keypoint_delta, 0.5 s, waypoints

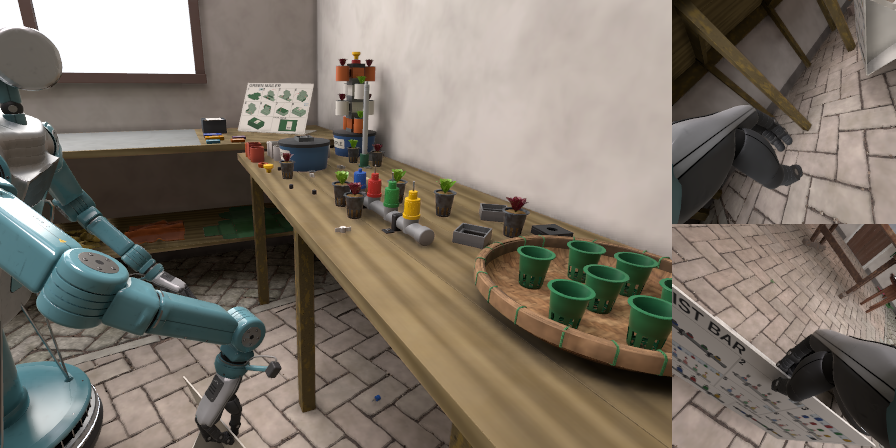R -205 663 597, 19 97 16, -73 25 -64, 0, tips 14 39 124, 23 51 125, 5 52 125. L -509 723 1141, 17 99 -3, -98 17 12, 33, tips 15 -23 124, 24 -71 126, 6 -71 126. Base. Camera 1078, 0 34 94, 100 -1 0

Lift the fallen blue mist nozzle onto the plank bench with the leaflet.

R478517550515501461506500480t502524489i497489495m500489494 L500500500495501501504500500t500500500m500500500 B500500500
